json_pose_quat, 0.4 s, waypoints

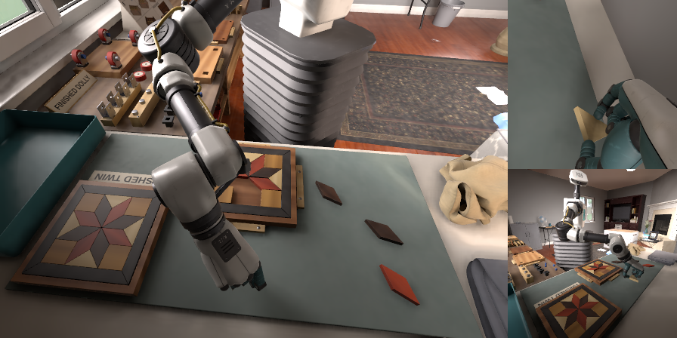R 452 -570 54, 0 0 -100, 99 15 0, 18, tips 17 24 107, 17 69 108, 6 45 63, -10 43 56, -22 42 51. Base. Camera 581 -637 538, -51 37 -77, 57 82 1
{"arm": {"position": [0.452, -0.570, 0.054], "rotation": [0.001, -0.653, -0.757, 0.002], "gripper": 0.018, "thumb": [0.017, 0.024, 0.107], "index": [0.017, 0.069, 0.108], "middle": [0.006, 0.045, 0.063], "ring": [-0.010, 0.043, 0.056], "little": [-0.022, 0.042, 0.051]}, "base": [0.000, 0.000, 0.000]}

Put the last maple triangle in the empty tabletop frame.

{"arm": {"position": [0.440, -0.587, 0.054], "rotation": [-0.003, -0.763, -0.647, -0.001], "gripper": 0.003, "thumb": [0.017, 0.031, 0.104], "index": [0.018, 0.060, 0.104], "ring": [-0.010, 0.044, 0.056]}}
